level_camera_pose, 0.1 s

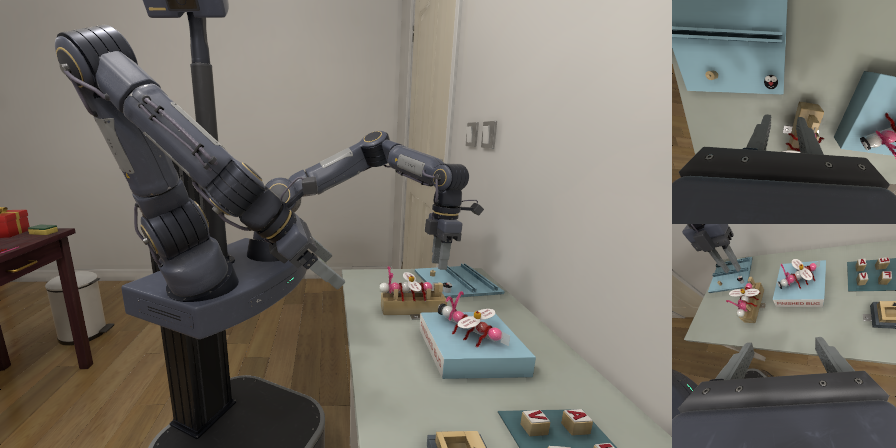R -11 243 615, 66 70 27, 24 15 -96, 89. L 273 332 877, -6 100 -2, 10 -1 -99, 36. Base. Camera 442, 0 25 97, 100 0 0
R497561404566570527524515404089 L568583469494600498510499401036 B500500500

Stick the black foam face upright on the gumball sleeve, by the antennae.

R497561404566570527524514404089 L575584474471596496513499401036
